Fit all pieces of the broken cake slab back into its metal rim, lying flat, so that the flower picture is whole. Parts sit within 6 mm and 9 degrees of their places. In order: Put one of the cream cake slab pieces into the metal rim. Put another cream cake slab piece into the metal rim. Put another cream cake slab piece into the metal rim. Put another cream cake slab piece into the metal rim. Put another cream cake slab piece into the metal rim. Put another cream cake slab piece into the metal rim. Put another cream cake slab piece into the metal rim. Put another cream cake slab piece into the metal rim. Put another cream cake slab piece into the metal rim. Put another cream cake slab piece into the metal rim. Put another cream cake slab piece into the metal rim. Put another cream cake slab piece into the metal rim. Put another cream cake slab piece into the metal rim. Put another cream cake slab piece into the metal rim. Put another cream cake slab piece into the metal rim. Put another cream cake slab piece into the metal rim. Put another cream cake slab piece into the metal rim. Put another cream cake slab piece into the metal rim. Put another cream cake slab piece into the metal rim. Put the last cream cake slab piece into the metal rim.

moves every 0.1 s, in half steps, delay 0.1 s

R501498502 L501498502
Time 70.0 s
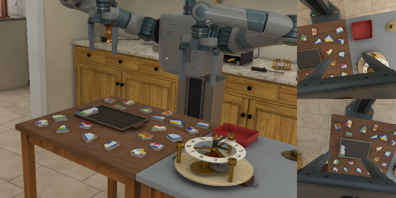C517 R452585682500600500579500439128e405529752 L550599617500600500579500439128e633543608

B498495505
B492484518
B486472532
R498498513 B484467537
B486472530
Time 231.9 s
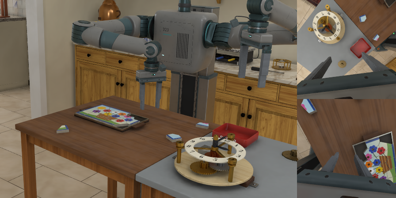C517 R513645669500600501407500463063e436566694 L594589587500600500472500596126e658548637

R656498448499540498500
R656498448499540498503
R656502445499538498500
R655506446497538499500
R645510449497536499500
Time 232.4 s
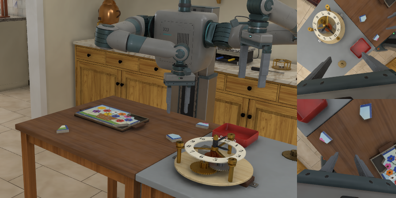C517 R543645658500600501401500489066e465568681 L594589587500600500472500596126e658548637

R628514455497532499500
R592514470497524499500
R556512482
R525508491
hold
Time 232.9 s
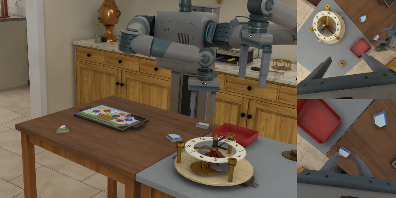C517 R564648651500600501400500507066e484570678 L594589587500600500472500596126e658548637

hold
R501498502
hold
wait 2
R499502503 Le494510497
R498508501
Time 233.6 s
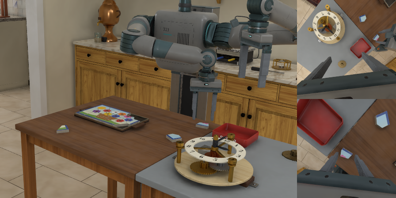C517 R564648651500600500400500507066e484571678 L594589587500600500472500596126e658548637

R498518501
R500522500
R501526502
R502526504
R499520503
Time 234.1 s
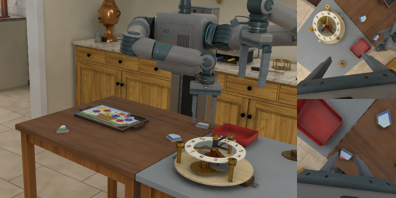C517 R564652651500600500400500507066e485574678 L594589587500600500472500596126e657549637

R499512503
hold
hold
R499500503500500500483
hold
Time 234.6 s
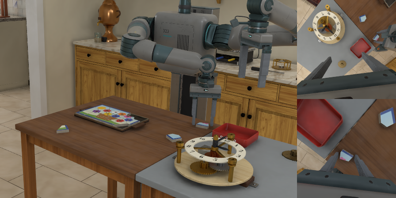C517 R564654651500600500400500507066e485575678 L594589587500600500472500596126e657549637

hold
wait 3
R499488503
R499476503
R496460505500498500500
R489450506500490500500
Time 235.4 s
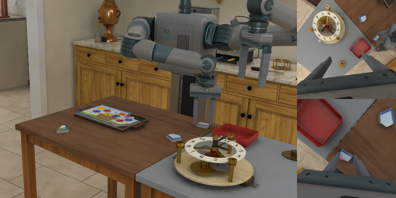C517 R564653651500600500400500507054e484574678 L594589587500600500472500596126e657549637

R471456509500468500500
R450468513500444500500
R426484518500418500500
R412492521500402500500
R403496522500394500500
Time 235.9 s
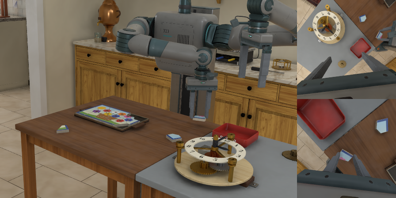C517 R557646652500600500403500477054e474570679 L594589587500600500472500596126e657549637

R401496522500390500500
R400498525501388502500
R400498525501386502500
R400498525501386502500
R400498525503386501500
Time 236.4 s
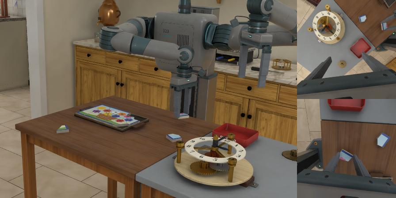C517 R537646656500600499444499417054e456568684 L594589587500600500472500596126e657549637

R400498525502386499500
R400498525500386500500
R399498523500386500500
R399498523501386502500
R399498523501386502500
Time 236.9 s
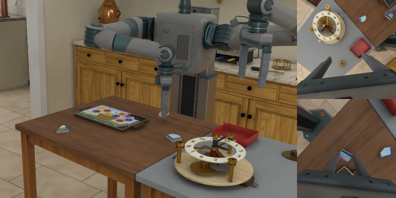C517 R518646660501600500517499401054e438567693 L594589587500600500472500596126e657549637

R400498525501388502500
R400500525500388500500
R402502524500388500500
R407506521500394500500
R418510520501406502500e443498550
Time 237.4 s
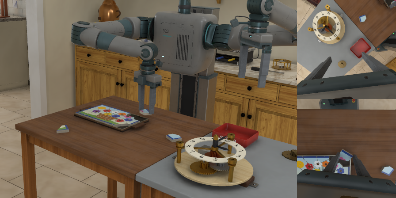C517 R499647664501600500580499440054e422567704 L594589587500600500472500596126e657549637

R440510515501430502500e461500534
R463508511501456502500e477500521
R480504506500478500500e489500513
hold
hold
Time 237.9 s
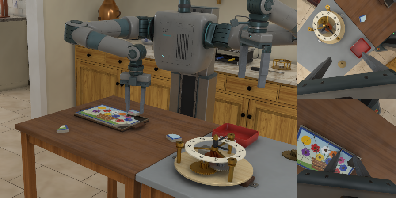C517 R489649666500600500597500474054e417567709 L594589587500600500472500596126e657549637

hold
hold
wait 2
R501500502
R502504504
R502506504
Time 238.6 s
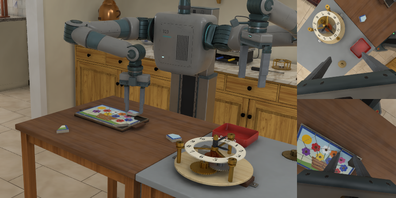C517 R489649666500600500597500475054e417567709 L594589587500600500472500596126e657549637

R499508503
R496508502
R496506500
R496506502
R498506501498500501500
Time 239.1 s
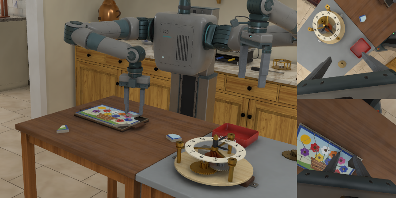C517 R489650666500600500597500475054e417568709 L594589587500600500472500596126e657549637

R499504503
R500502504
hold
hold
hold
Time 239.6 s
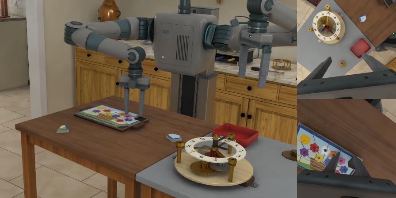C517 R489651666500600500597500475054e417568709 L594589587500600500472500596126e657549637

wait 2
R499500503500500500510
R499500503500500500503
R499494503
R498484501
R486472494500504500500
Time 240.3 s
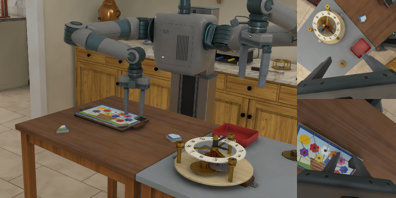C517 R489651666500600500597500475057e417568709 L594589587500600500472500596126e657549637

R461462482500514500500
R430462462500526500500
R400470446500538500500
R377482433500546500503
R363490425500552500500
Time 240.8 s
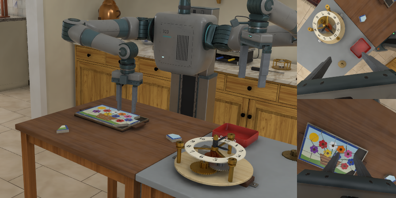C517 R476645659500600500591500459061e412565714 L594589587500600500472500596126e657549637

R360494422500554500500
R357498421498554501500e486504516
R357498421498554501500e493504508
R355498422498556501500e500504500
R358500423498556501503e510508488
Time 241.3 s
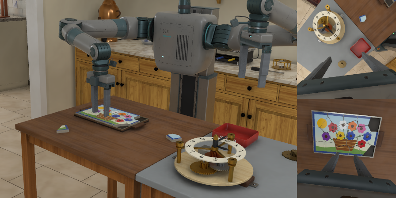C517 R449644643501600501571500429060e409566718 L594589587500600500472500596126e658549637

R357504421498556501500e519514476
R363510425499552503503e528518467
R372514429499548503500e539518457
R397516446499538503500e539520457
R430514462497526504500
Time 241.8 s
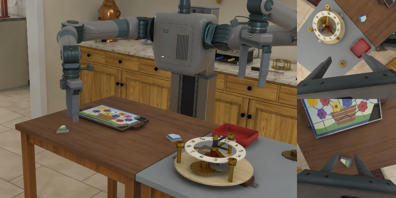C517 R423647628501600501542501409065e414568712 L594589587500600500472500596126e657549637

R463510481496514502500
R485506492
hold
R498500501
hold
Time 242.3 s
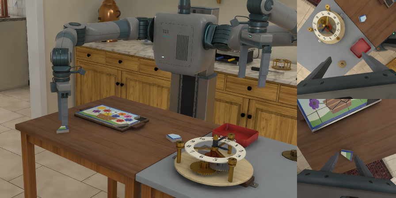C517 R418648625500600500537500407065e416570711 L594589587500600500472500596126e657549637

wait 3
R499502503
R499508503
R499518503
R501524502
R501526502
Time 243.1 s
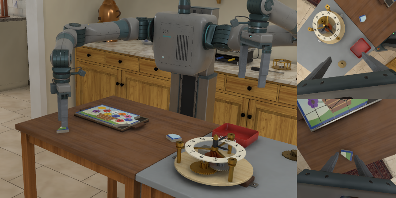C517 R418651625500600500537500407065e416571710 L594589587500600500472500596126e657549637

R501526502
R499520503
hold
hold
hold
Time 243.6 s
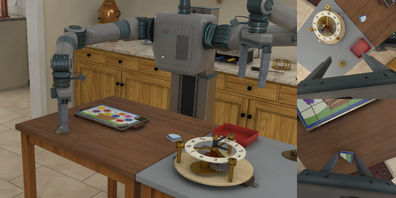C517 R418654625500600500537500407065e416573710 L594589587500600500472500596126e657549637

R500500504500500500483
hold
hold
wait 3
R499488503
R501476502
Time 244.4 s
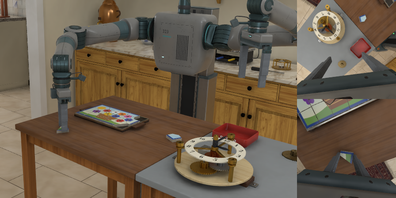C517 R418654625500600500537500407053e416573710 L594589587500600500472500596126e657549637

R506458503500504500500
R516450505500508500500
R548456509500524500500
R583468513500540500500
R620482518500558500500
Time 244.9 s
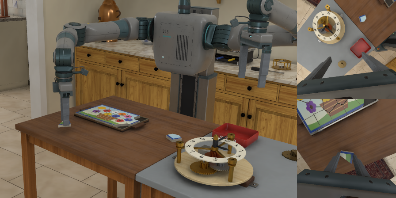C517 R424647626500600500528500404053e415569711 L594589587500600500472500596126e657549637

R645492523500570500500
R658494526500576500500
R665498526501580497500
R665500526501582497500
R662504525501582497500
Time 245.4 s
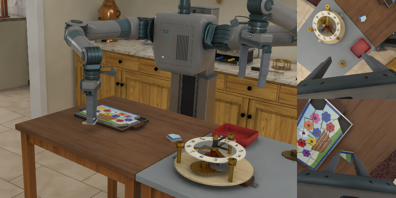C517 R453646630499600500479500402053e419566707 L594589587500600500472500596126e657549637

R653506524499576498500
R635508522500568500500
R600508518500550500500
R563508512499532498500
R531504508
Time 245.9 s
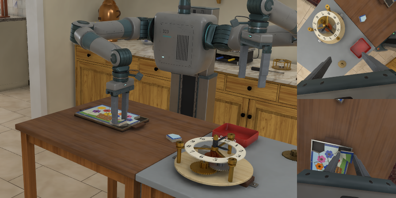C517 R478648633499600500441500419053e427566701 L594589587500600500472500596126e657549637

R512502505
hold
hold
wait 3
R499500503
R499502503
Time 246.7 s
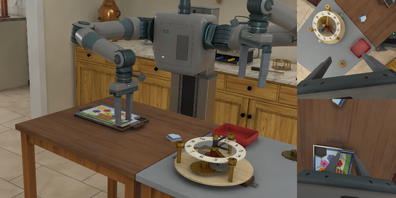C517 R479649634500600500439500421053e427567700 L594589587500600500472500596126e657549637

R499506503
R499506503
R500506504
R501506506
R501506506
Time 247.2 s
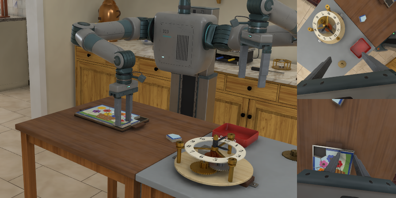C517 R479650634500600500439500421053e427568700 L594589587500600500472500596126e657549637

R500506504
R499504503
R498502501
hold
hold
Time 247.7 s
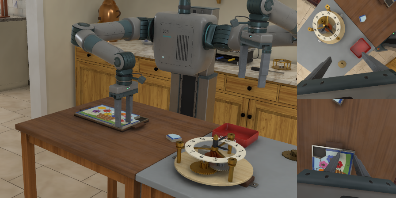C517 R479651634500600500439500421053e427568700 L594589587500600500472500596126e657549637

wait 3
R501498502500500500510
R501498502500500500504
R501494502
R501486502
R514474497500504500500
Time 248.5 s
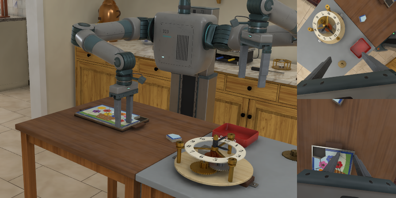C517 R479651634500600500439500421057e427568700 L594589587500600500472500596126e657549637

R540462486500510500500
R574460473500518500500
R607468459500526500500
R631482449500532500500e617490430
R647490443500534500500e635498427
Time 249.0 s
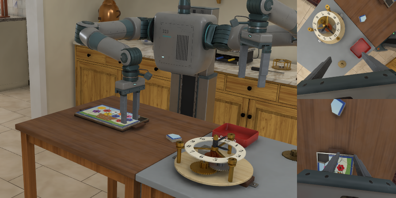C517 R490645629500600500431500427057e438565693 L594589587500600500472500596126e657549637

R652496441500536500500
R653502442498536501500
R647508445498536501503
R636514449498534501500
R610516460497528499500
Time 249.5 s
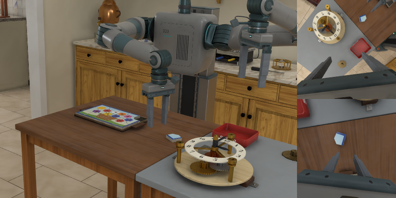C517 R519646618500600501416500446060e467567681 L594589587500600500472500596126e657549637

R574514473497518499500
R540510486497510499500
hold
hold
hold
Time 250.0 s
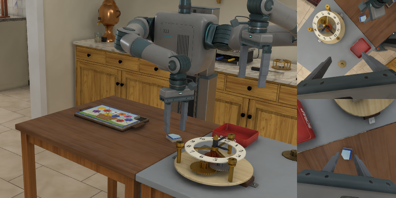C517 R532648613500600500411500455060e478569679 L594589587500600500472500596126e657549637

hold
hold
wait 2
R499502503
R499508503
R499516503
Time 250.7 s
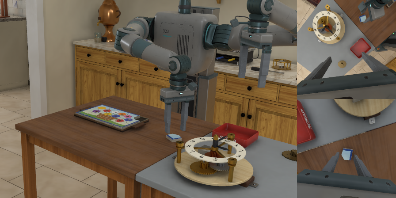C517 R532648613500600500411500455060e479570679 L594589587500600500472500596126e657549637

R499522503
R499526503
R499526503
R499518503
R499512503
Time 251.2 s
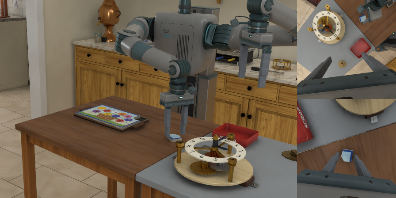C517 R532653613500600500411500455060e479573679 L594589587500600500472500596126e657549637

hold
hold
hold
R499498503500500500482
hold
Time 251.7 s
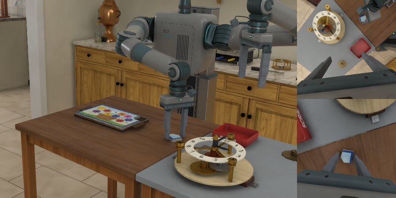C517 R532655613500600500411500455059e479573679 L594589587500600500472500596126e657549637

hold
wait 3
R500486504
R500474504
R497458506500496500500
R492450511500490500500
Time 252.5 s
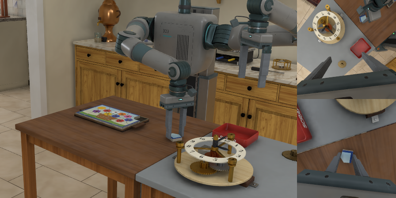C517 R532653613500600500411500455047e479571679 L594589587500600500472500596126e657549637

R478456527500468500500
R465468545500444500500
R449484567500420500500
R440492579500404500500
R435496586502394499500
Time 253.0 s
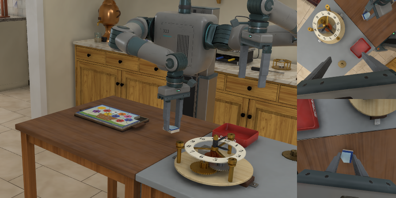C517 R527647619500600499428499430047e466567681 L594589587500600500472500596126e657549637

R432496590502390499500
R432498590503388501500
R432498590503388501500
R430498591503388501500
R431498593503388501500
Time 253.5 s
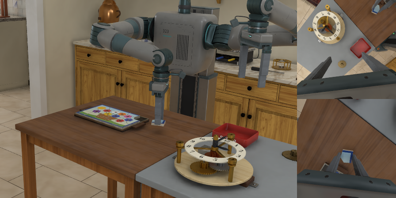C517 R514646636500600499494499400047e445565689 L594589587500600500472500596126e657549637

R431500593502388499500
R432504590502390499500
R435508584500398500500
R444510574501408502500
R459510555501432502500
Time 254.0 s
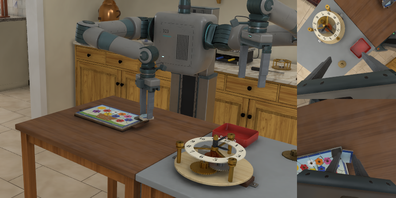C517 R500647652500600499562499422047e428566699 L594589587500600500472500596126e657549637

R474508536501458502500
R488504520502480499500e490500507
Le496500497
hold
hold
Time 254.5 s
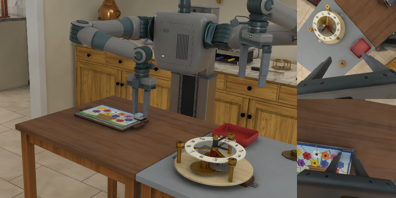C517 R496649658500600500579500439047e425566702 L594589587500600500472500596126e658549637

R498496501
hold
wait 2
R499500503
R502504504
R502506504
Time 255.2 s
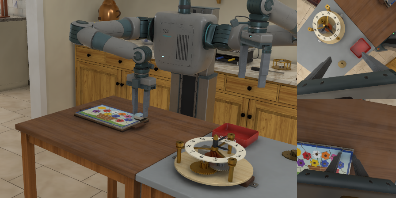C517 R496649658500600500579500439047e425566702 L594589587500600500472500596126e657549637

R500508504e504502495
R496506502
R495506503
R495506503
R496506502
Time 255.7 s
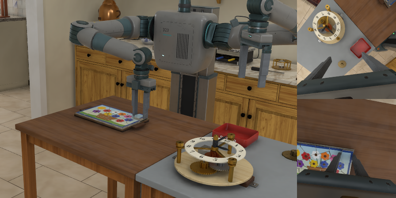C517 R496651658501600500579500439047e425567702 L594589587500600500472500596126e658548637

R499504503
hold
hold
hold
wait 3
R499498503498500501510
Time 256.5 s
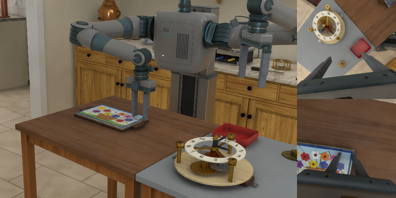C517 R496651658500600500579500439047e425567702 L594589587500600500472500596126e658548637

R499498503498500501503
R499490503
R500472504
R497446520
R494416548
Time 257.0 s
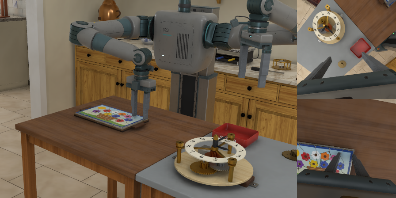C517 R496649658500600500579500439050e424565702 L594589587500600500472500596126e658548637

R489394587500498500513
R486382625
R481380652502500499540
R479380667502500499540e444410579
R480396655503500501536
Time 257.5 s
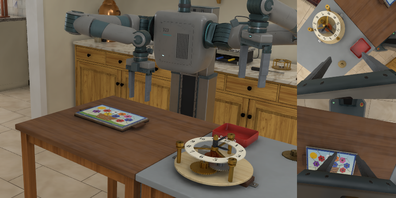C517 R493629677500600499580499439103e415551713 L594589587500600500472500596126e658548637

R485418630
R489448591
R494472553
R496488527
hold
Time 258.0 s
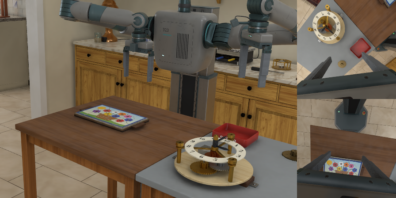C517 R491616697500600499580500440128e410542721 L594589587500600500472500596126e658548637

hold
hold
hold
hold
hold
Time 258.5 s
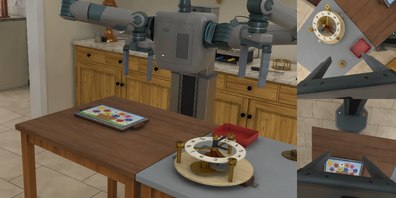C517 R491616698500600500580500440128e410542722 L594589587500600500472500596126e658548637

hold
hold
hold
hold
hold
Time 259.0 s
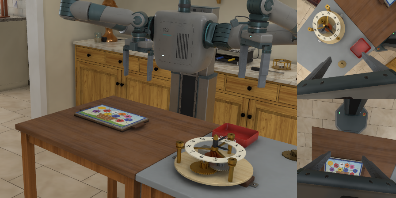C517 R491616698500600500580500440128e410542722 L594589587500600500472500596126e658548637

done
